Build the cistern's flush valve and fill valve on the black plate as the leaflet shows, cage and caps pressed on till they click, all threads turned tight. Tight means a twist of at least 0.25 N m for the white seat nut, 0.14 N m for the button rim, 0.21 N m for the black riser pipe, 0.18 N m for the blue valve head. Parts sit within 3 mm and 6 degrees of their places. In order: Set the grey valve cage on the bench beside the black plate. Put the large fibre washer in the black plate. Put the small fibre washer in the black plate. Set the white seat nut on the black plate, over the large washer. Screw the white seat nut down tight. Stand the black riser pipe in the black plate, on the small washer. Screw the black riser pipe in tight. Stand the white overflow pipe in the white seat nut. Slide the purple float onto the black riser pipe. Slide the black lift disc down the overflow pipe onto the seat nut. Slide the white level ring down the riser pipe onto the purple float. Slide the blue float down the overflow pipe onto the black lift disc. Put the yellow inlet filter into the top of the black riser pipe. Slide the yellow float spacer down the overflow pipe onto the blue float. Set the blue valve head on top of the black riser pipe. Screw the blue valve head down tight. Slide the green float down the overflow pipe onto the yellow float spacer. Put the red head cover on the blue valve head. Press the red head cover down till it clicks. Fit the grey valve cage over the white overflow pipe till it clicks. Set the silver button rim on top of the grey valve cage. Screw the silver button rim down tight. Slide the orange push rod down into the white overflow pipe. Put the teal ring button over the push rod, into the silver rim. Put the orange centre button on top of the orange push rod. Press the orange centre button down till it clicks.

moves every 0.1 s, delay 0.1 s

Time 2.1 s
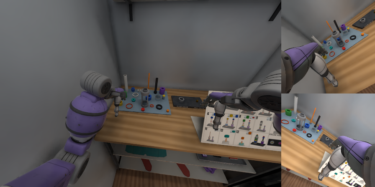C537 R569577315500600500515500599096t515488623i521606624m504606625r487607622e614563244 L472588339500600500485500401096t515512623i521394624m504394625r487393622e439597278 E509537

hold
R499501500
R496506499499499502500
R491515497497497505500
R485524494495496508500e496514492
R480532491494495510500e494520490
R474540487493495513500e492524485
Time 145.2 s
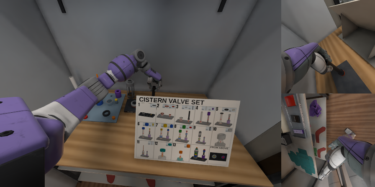C537 R529666226425512565521597506096t515488623i521606624m504606625r487607622e541586139 L520587375501600500401501512012t516468624i524442625m506441625r490457556e451556327 E535537

Lt500501500i499498500
L500500500500498500500t500501500i499498500m500498500
L500500500500478501500t500501500i500498500m500497500
L499500501500456501500t500504500i500494500m500494500r500500501
L500500500501446500500r500501505
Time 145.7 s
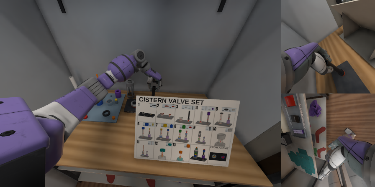C537 R529666226425512565521598506096t515488623i521606624m504606625r487607622e540586139 L520587375500600500400500501018t516471624i523439625m506438625r490458557e448557327 E535537

L500500500501444499500t499502500r500501505
L501500500500444499500i500498500r500501506
L501500501499443499500r500500505e511503501
L501500501500442500500
L500499501500444500500r500500502
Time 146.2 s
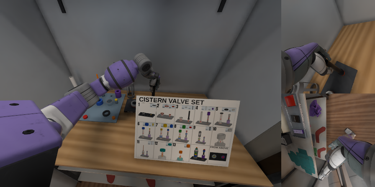C537 R529666226425512565521597506096t515488623i521606624m504606625r487607622e541586139 L520587376500600500444500417026t515474624i523433625m506433625r490460564e442561325 E535537

L500499500500462500500
L500500500500483501500
hold
hold
L500500500500501500500t500498500i500501500m500502500
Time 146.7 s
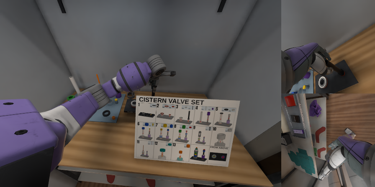C537 R529666226425512565521597506096t515488623i521606624m504606625r487607622e541586139 L520587376500600501495501400026t515474624i524433625m506433625r490460566e452563325 E535537

Lt500495500i500504500m500505500
L500499500500501500500t500495500
L500499500500502500500t500495500i500504500m500505500
Lt500501500i500504500m500505500
L500500500500501500500t500501500i500504500m500505500
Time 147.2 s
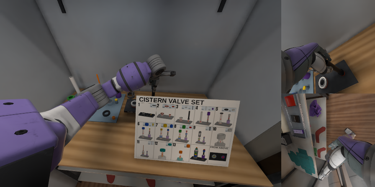C537 R529666226425512565521597506096t515488623i521606624m504606625r487607622e540586139 L520587376500600501493501400018t515470625i524437625m506438625r490460566e451562325 E535537

L500500500500501500500i500504500m500501499
L500500500499505500500i500505500
L500501499499524500500t500494499i500501500m500503499
L500501499500543500500t501485496i499505498m500508497r500500498
L499500499500553500500t502480494i498507497m500511496r500500497e469492498
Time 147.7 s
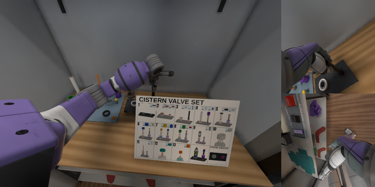C537 R529666226425512565521598506096t515488623i521606624m504606625r487607622e540586139 L520587376499600500479500402016t515471625i524441626m506440625r490460566e448562325 E535537

L499500500500556499500t501480493i498510496m500511495
L500500500500556499500t500479492i498512495m499512494r500500497
L500500499500557499500t499478492m499512494r500500497
L500500499500556500500
L500499499500552499500r500500497
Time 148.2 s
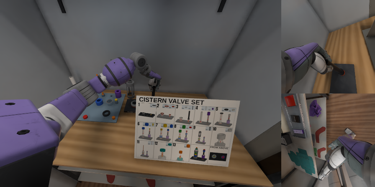C537 R529666226425512565521597506096t515488623i521606624m504606625r487607622e541586139 L520587376499600500407500463012t517468624i524441625m506441625r490460561e441559325 E535537

L500499499500535499500
hold
L500499499m500512495r500499498
Lt499481493i498510496m500511495r500499498
Lt499484494i498508497m500509496
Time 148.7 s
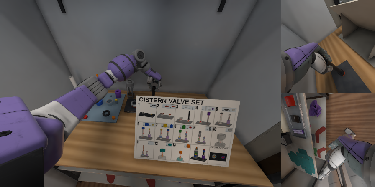C537 R529666226425512565521597506096t515488623i521606624m504606625r487607622e540586139 L520587375501600500401501512012t516468624i524441625m506441625r490459558e450556327 E535537

L500499499500501500500t500495498i499503499m500503498r500501501
Lt501500500i500499500m499500500
L500499500500501500500t500501500i500499500m500499500
L500499500500498501500t500501500i500498500m500498500
L500500500500482501500t500502500i500498500m500497500
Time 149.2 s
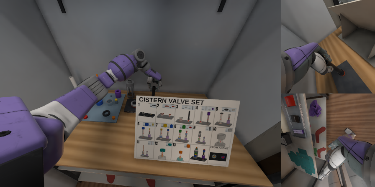C537 R529666226425512565521597506096t515488623i521606624m504606625r487607622e540586139 L520587375501600500401501513016t516471624i524440625m506440625r490460558e450556328 E535537

L500500500500463500500t500504500i500495500m500493500r500500501
L499500500500453500500t499504500i500495500r500500504
L500500500500452500500t499502500i500496500r500500505
L501500500500451500500t499500500r500500505
L500500500500451499500i500499500r500500504
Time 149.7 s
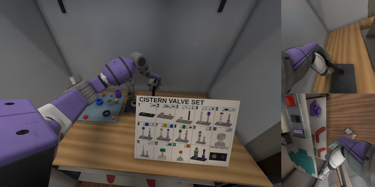C537 R529666226425512565521597506096t515488623i521606624m504606625r487607622e541586139 L520587376499600500415499447026t516475624i524434625m506433625r490460562e440559325 E535537

L500500501500450499500
L500500501500450500500m501500500
L501500501500451500500r500500501e530502504
L501500500500454501500
L500500500500471501500
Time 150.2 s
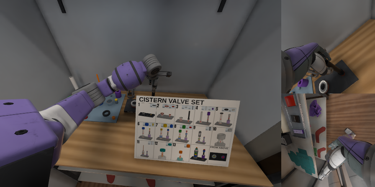C537 R529666226425512565521597506096t515488623i521606624m504606625r487607622e540586139 L520587376500600500486500401026t515474624i524433625m507433625r490460566e447561325 E535537

L500500500500488501500
hold
hold
L500500500500501500500t500497500i500502500m500503500
Lt500495500i500504500m500505500
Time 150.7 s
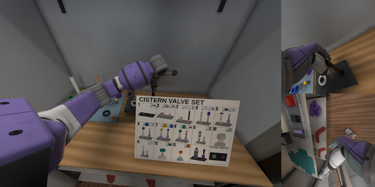C537 R529666226425512565521597506096t515488623i521606624m504606625r487607622e541586139 L520587376499600501504501400026t515474624i524433625m507433625r490460566e453561326 E535537

L499500500500502500500m500505500
Lt500496500i500504500m500505500
L500500500500502500500t500501500i500504500m500505500
Li500504500m500505500
L500501500500501500500i500504501m500501500
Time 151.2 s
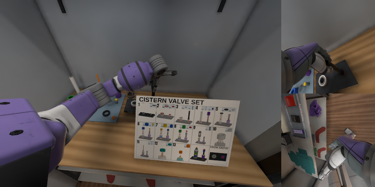C537 R529666226425512565521597506096t515488623i521606624m504606625r487607622e540586139 L520587376499600501501501400017t515471625i524439625m507440626r490460566e453561326 E535537

L500501499500504500500i500505500
L500501499499520500500t500490498i499503499m499505498r500500499
L500500499499537500500t501482495i498507497m499510496r500500497
L500500499500545500500t502476492i498510495m499513494
L500500499500548499500i498512495r500500497
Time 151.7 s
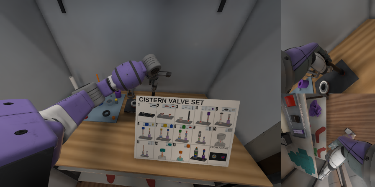C537 R529666226425512565521598506096t515488623i521606624m504606625r487607622e541586139 L520587376499600500467500406013t516469624i524440626m506442625r490460564e447561325 E535537

L500500500500547499500r500500497
L500500499500548499500t500479492
L500499499500547500500r500500497
L500500499500547500500
L500500499500547499500r500499497
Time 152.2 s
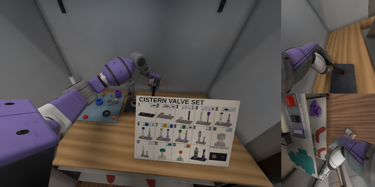C537 R529666226425512565521597506096t515488623i521606624m504606625r487607622e541586139 L520587376499600501408500462012t516468624i524441625m506442625r490460560e440559325 E535537

L500499499499544499500
L500499499500529500500
L500499498500512500500t500479492r500499498
hold
L500499499t500481493i498510496m500511495
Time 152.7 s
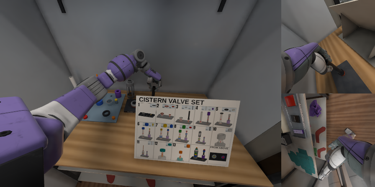C537 R529666226425512565521598506096t515488623i521606624m504606625r487607622e540586139 L520587375501600500401501512012t515468624i524441625m506441625r490458557e450556327 E535537

Lt501479492i498511496m500512494r500499499
L500500499500500500500
Lt501478492i498510496
hold
hold
Lt501481494i498508497m499510496
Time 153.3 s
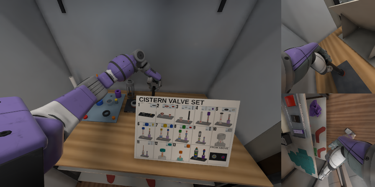C537 R529666226425512565521598506096t515488623i521606624m504606625r487607622e540586139 L520587375501600500401501512012t515468624i524441625m507441625r490457556e450556327 E535537

L499499499500501501500t500492498i499504499m500504498
Lt500501500i500499500m500499500
L500500499501498501500
L500500500501481501500t500502500i500499500m500499500
L499500500500463501500t500502500i500498500m500498500
L499500500500453500500t500504500i500495500m500495500r500500501
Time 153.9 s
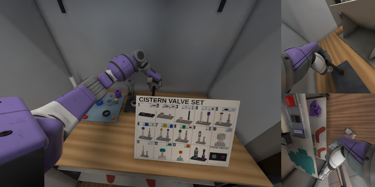C537 R529666226425512565521598506096t515488623i521606624m504606625r487607622e540586139 L520587375500600501400500504016t515471624i524440625m507439626r490457556e448556327 E535537

L500500501500452499500i500493500m500493499r500502505
L500500501500451499500t500502500m500494499r500501505
L500499500500451499500i500497500m500497500r500501505
L501500500500451500500r500501506
L501500500500450500500m500501500
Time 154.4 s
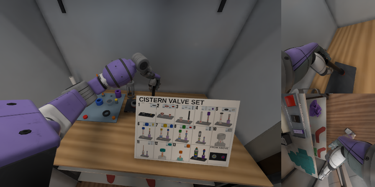C537 R529666226425512565521597506096t515488623i521606624m504606625r487607622e541586139 L520587376500600500431500427027t515474624i524432625m507431625r490459561e439560325 E535537

L501500501500450500500
L500499501500454500500
L500500500500471501500r500500501
L500500499500488501500e510497502
hold
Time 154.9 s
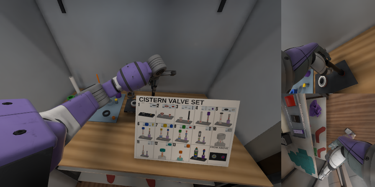C537 R529666226425512565521598506096t515488623i521606624m504606625r487607622e540586139 L520587376500600500502500400027t515474624i524432625m507432625r490460565e452562326 E535537

hold
L500501500500501500500t500498500i500502500m500503500
L501501501t500496500i500504500m500505500
L501501501500502500500i500504500
Lt500496500i500505500m500505500
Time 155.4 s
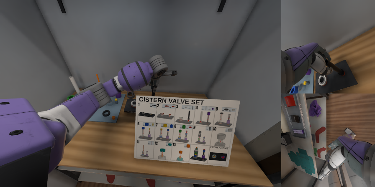C537 R529666226425512565521597506096t515488623i521606624m504606625r487607622e540586139 L520587376500600501504501400023t515473624i524434625m507435625r490460566e453561326 E535537

L500500500500502500500t500499500i500505500m500505500
Lt500501500i500505500m500505500
L500500500500501500500i500505500m500505500
L500500500500504500500i500505500m499500500
L500500499500520500500t501496499i500502499m499503498
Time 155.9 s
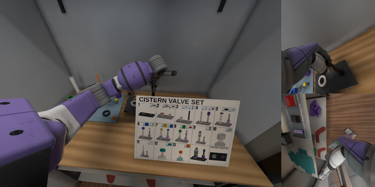C537 R529666226425512565521597506096t515488623i521606624m504606625r487607622e541586139 L520587376500600501501501400017t515472624i524441626m507440626r490460566e452561326 E535537

L500501499499537500500t502486497i499505498m499506497r500500498
L499500499500545500500t502479493i498509496m500510495r500500497
L500500500500548500500t501477492i497512495m500511495
L500500500500547500500i497513495r500500497
L500499500500547499500m499511495r500500497
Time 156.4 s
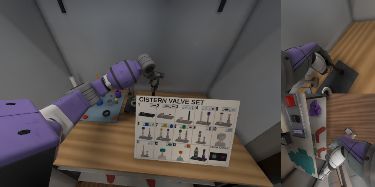C537 R529666226425512565521597506096t515488623i521606624m504606625r487607622e541586139 L520587376499600501444500417012t516469624i524441625m506442625r490460563e441560325 E535537

L500499499500547499500i498512495
L500500499500547499500r500500497
L500500500500548500500
L500499500500544500500
L500499499500529500500t499479493r500499498
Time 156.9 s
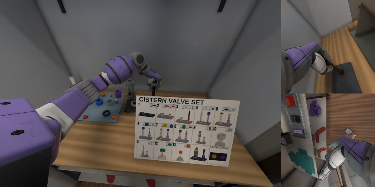C537 R529666226425512565521597506096t515488623i521606624m504606625r487607622e541586139 L520587376500600501401500486012t516468624i524442625m505442625r490460559e444557326 E535537

hold
L500499500500502500500t499482494i498509497m500509496r500499498
L500499500t499486496i498507498m500508497r500499498
hold
Li498508497r500499499
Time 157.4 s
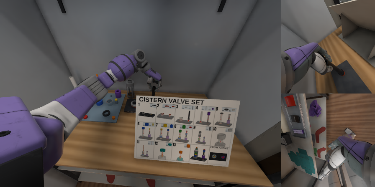C537 R529666226425512565521597506096t515488623i521606624m504606625r487607622e540586139 L520587375501600500401501512012t515469624i524442625m505442625r490458557e450555328 E535537

Lt499485495
hold
L499499500
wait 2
Lt499489497i499506498m500506497
L499499500500501500500t500496499i499502499m500502499
L499499500500502500500t500501500i500499500m500499500
L500499500500499500500i500499500m500499500
L500500500500481500500t500502500i500499500m500499500
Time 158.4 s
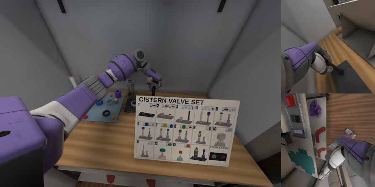C537 R529666226425512565521597506096t515488623i521606624m504606625r487607622e540586139 L520587376501600500401501513015t516470624i524440626m505440626r490457556e450555328 E535537

L500500501500463501500t500502500i500498500m500498500e470506493
L499500500500453500500t500505500i500493500m500494500r500501502
L500500500500451500500t500504500m500493499r500501505
L501501500500451499500t500501500i499494499m501495499r500502507
L501500500500451499500i499498500m501498500r500502506
